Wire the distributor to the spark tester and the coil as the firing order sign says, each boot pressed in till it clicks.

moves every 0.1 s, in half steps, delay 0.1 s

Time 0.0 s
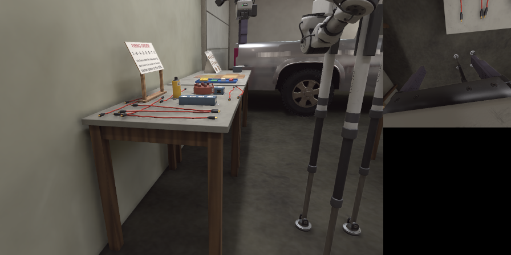C518 R546500478501600500513500599110e624469445

hold
R500494500
R500482500e500482500
R500468500e500468500
R500466500e500462498
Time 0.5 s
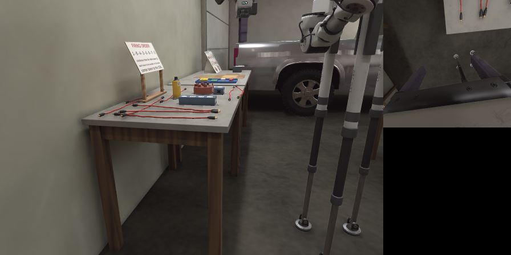C518 R545497478501600500513500599110e624468445

R500478500e500478498
Re500490500
hold
hold
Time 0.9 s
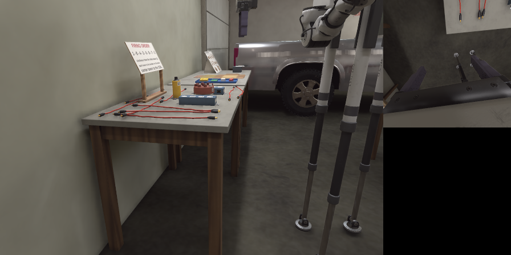C518 R545494478501600500513500599110e624463445

hold
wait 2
B507497495
B520490485
B535483474
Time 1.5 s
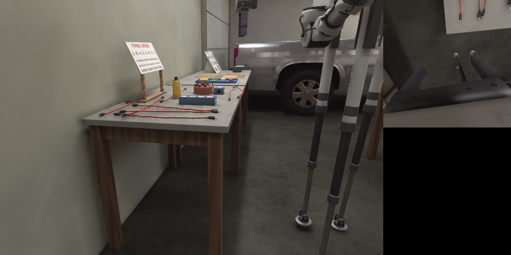C518 R545493478501600500513500599110e623463445

B546477467
B550475465
B547477467
B537482473
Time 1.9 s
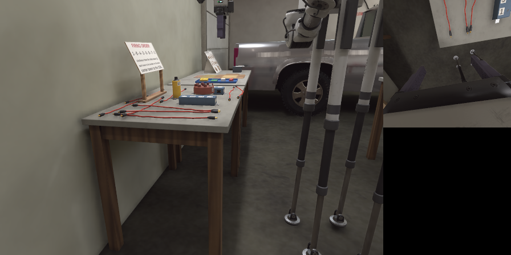C518 R526494501501600500521500598110e602463462

B522489483
hold
hold
hold
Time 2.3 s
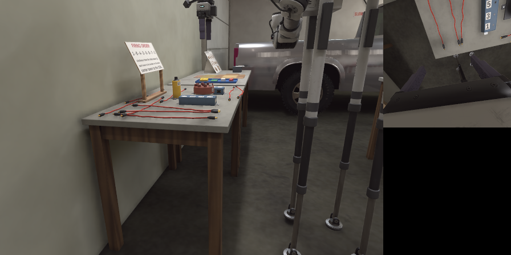C518 R515494518501600499527500596110e588463474

R500500500
hold
hold
hold
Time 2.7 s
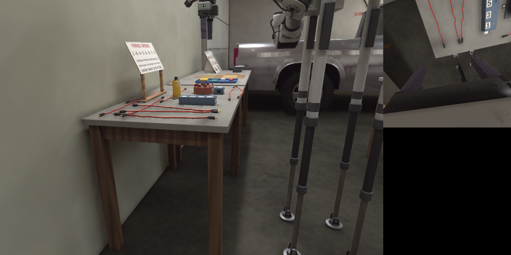C518 R516494517501600500526500596110e589463473

hold
hold
hold
R500502506504500500500
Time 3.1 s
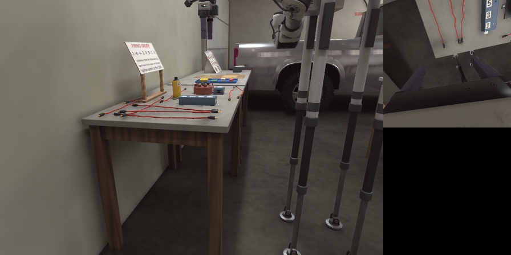C518 R516494517501600500526500596110e589463473

R499506518510500501500e500502500
R497512534516502499500e500500500
R496514548524502500500e500504498
R497516562532500499500e500510496
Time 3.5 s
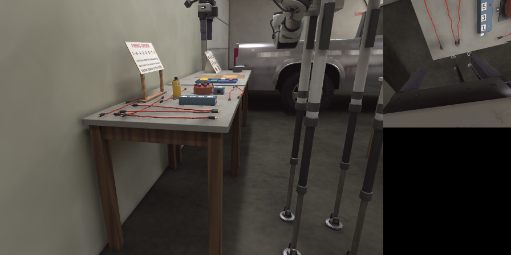C518 R516495520501600506527494596110e589463473

R496514576540498499500e502512496
R495510588548496498500e502512496
R496500600556494496500e502516494
R496488606563488495500e502518494
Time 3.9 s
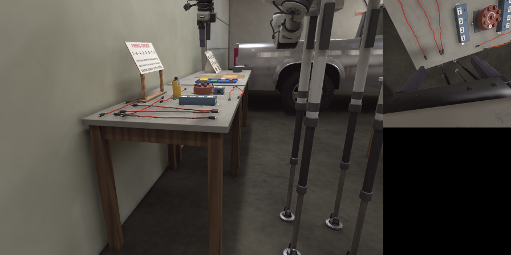C518 R515498535501595532526469592110e589465472

R491474610567482491500e502518494
R484460607571476488500e502520494
R474446598575470484500e505522492
R461436583578462478500e505524492
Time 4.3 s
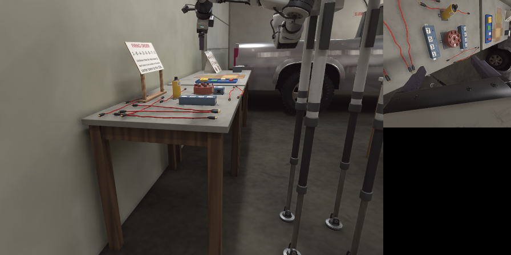C518 R513493556500572570513431571110e590468471

R445430564580456472500e505526492
R429432541579450466500e505528492
R413440513575444460500e502526494
R401456488570438451500e504522494
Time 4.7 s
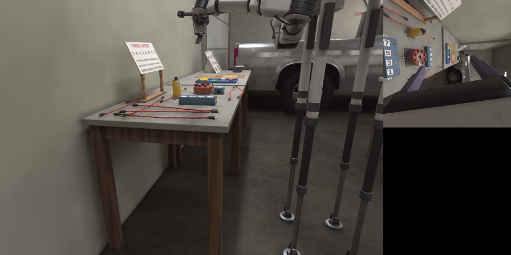C518 R503480570484527595483405525110e590473470

R392482469563436445500e500520496
R387512457553436438500e494510500
R390540449545436435500e488500503
R398564446539438433500e481494507
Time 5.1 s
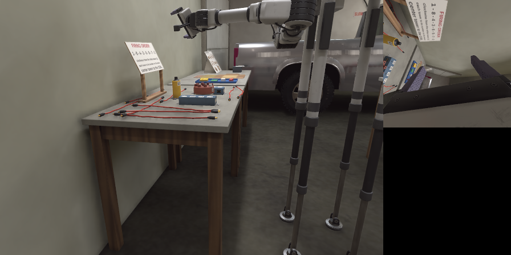C518 R482476566448500586450419470110e590476469

R414584441535438433500
R431600436529440432500e481488509
R451612434523442434500e481488509
R471618436519444437500e481488509
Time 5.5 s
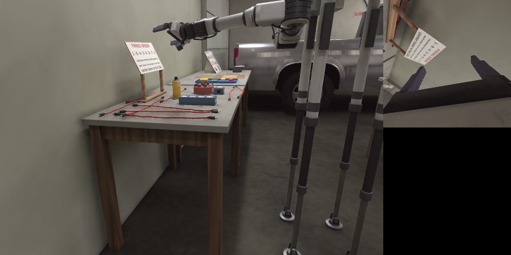C518 R464491554420513558442458430110e586475471

R491616437515446441500e483486509
R507610442510450445500e485482509
R520604447508456448500e485486509
R528592452506462454500e487490507
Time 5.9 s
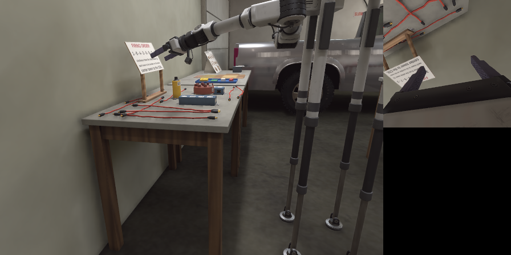C518 R461514541415544530462488408110e583472472

R533580458503466460500e492488505
R535564467501472466500e489490507
R532552474500476472500
R526538480500482480500
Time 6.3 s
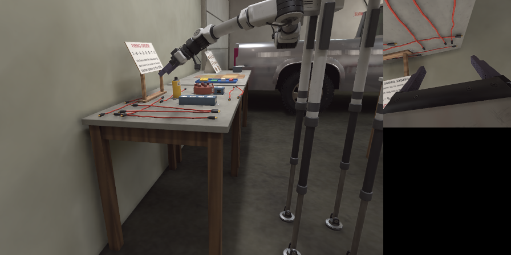C518 R468531533426566512483499401110e581471473

R517526485499488486500
R509512493
R502504496
hold
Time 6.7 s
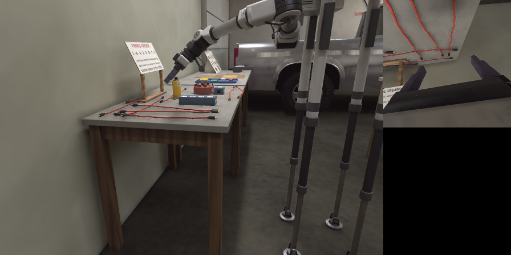C518 R471537530433574505492500400110e580470474

R500500500
hold
R500500502500500500460
R496502502500500500460
R488504503500500500460
R471512508
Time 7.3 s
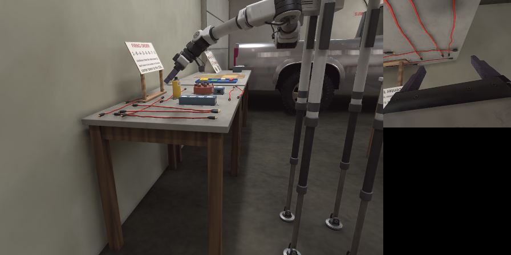C518 R471537530433574505492500400110e580470474

R453520514500500500460
R430530519500500500460
R412538525500500500469
R397544528
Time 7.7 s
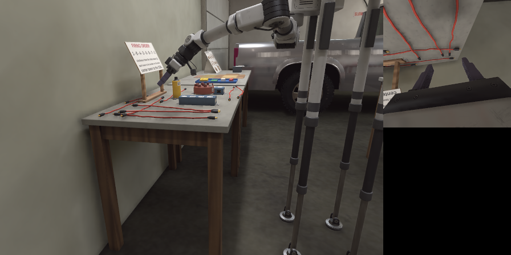C518 R460542533433574505492500400070e572474477

R387548531
R383550533
R383550533
R387550531500498500500
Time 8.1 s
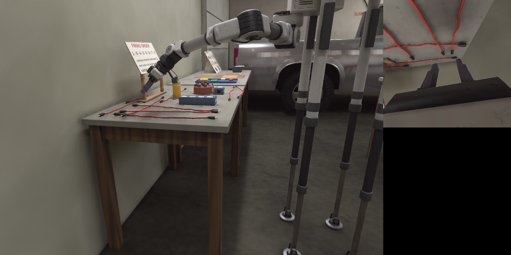C518 R437551539433574505492500400044e553483488

R389550529
R401550528e435548589
R418548524e443548586
R440542517e460540569
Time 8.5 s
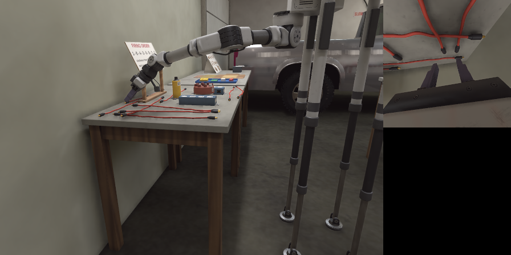C518 R416562545433574505493500400044e537494505

R461536511e478532548
R480524504
R490514501
hold
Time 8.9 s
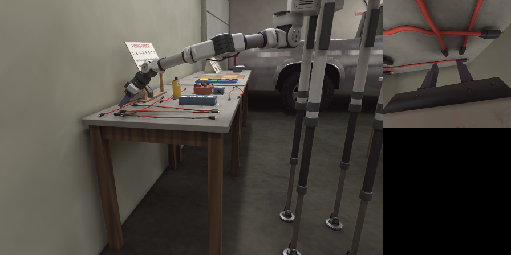C518 R409568547433574505493500400044e531501516

hold
hold
hold
R500506500500500500484
R500512500
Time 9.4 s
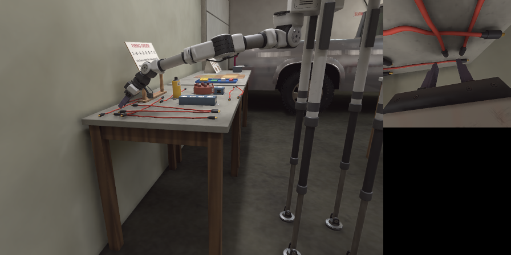C518 R409569547433574505493500400044e531501517

R498520500500502500500
R498524500
R500528500
R500524500
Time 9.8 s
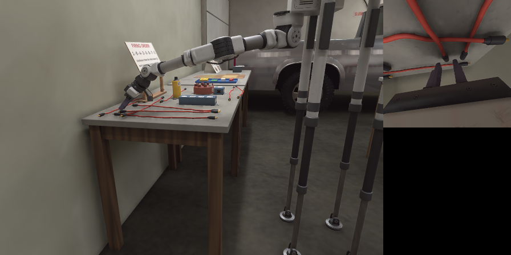C518 R409572547433574505492500400028e531504518

R500516500
R502510500
R502506500
hold
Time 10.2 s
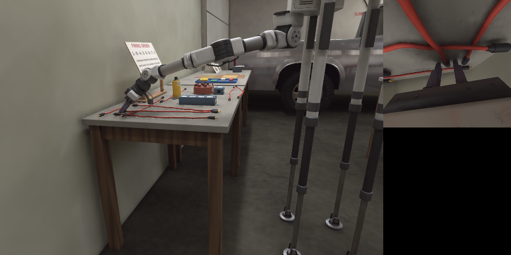C518 R409576547433574505492500400028e531506519

hold
R500500500500500500472
hold
hold
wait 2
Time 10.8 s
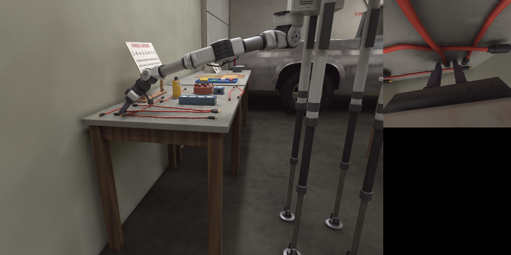C518 R409576547433574505492500400020e531506519

hold
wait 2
R500496500
R500492500
R506480498500496498500
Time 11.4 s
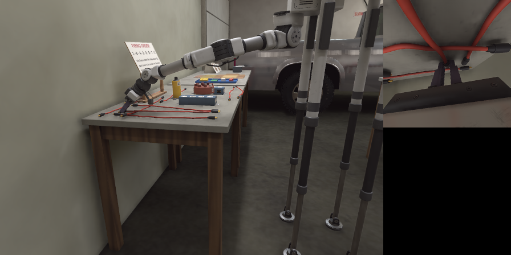C518 R409576547433574505492500400014e531506519

R514470497500490496500
R531456492500480494500
R549448490501470492500e511440467
R573442484501456488500e517426461
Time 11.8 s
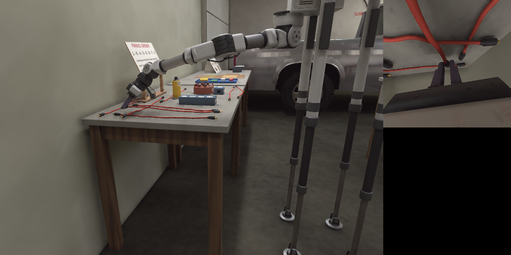C518 R413569546435576499502500400014e532501515

R594442483503444484500e514430469
R603444486505434482500e514436479
R603448494507430483500e506444494
R596454507509428483500
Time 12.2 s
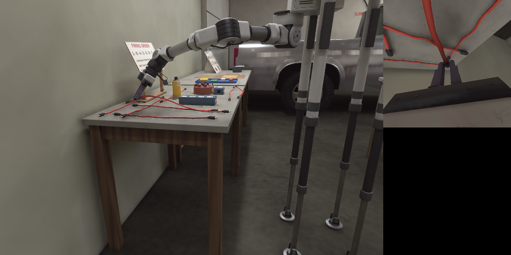C518 R432558543447582478540501408014e535487508

R584460523509426483500
R571466544511426485500
R558470559513426487500e471488558
R551472568515426489500
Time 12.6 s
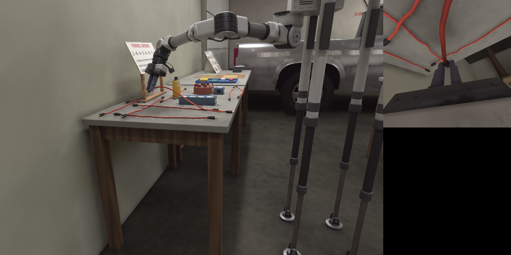C518 R447550548471588463579501439014e534481512

R549474570515426491500
R551478572517426493500
R555482568518428495500e488504531
R565488563520430500500e495504508
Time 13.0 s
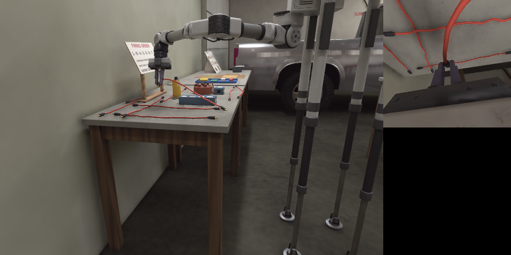C518 R457545562495593464599500486014e528481523

R576494558524430502500e508510477
R590502553530432504500e520518445
R599508548533432509500e532520424
R607514546533434515500e541526415
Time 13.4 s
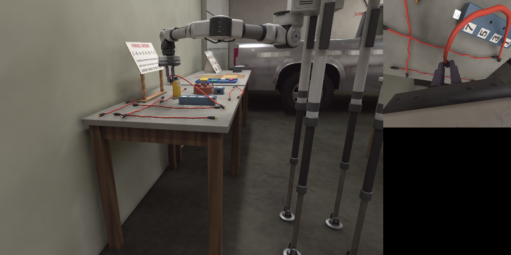C518 R473544574506598481594501533014e530483520

R609518545533434517500e549530412
R611518545530436520500
R611518545528434524500
R609516549526434528500
